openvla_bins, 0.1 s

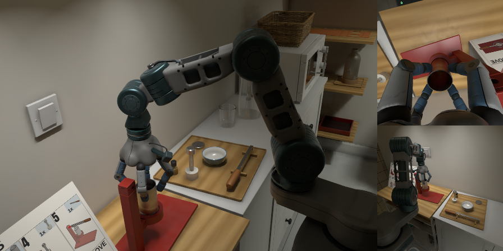R -116 166 905, 4 89 46, -100 6 -3, 55, tips 0 -37 157, 37 0 157, 0 36 157, -36 0 158. Camera 740, -4 -89 -46

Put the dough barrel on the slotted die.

128 129 129 122 124 136 96 128 128 128 128 128 128 128 128 128 128 128 128
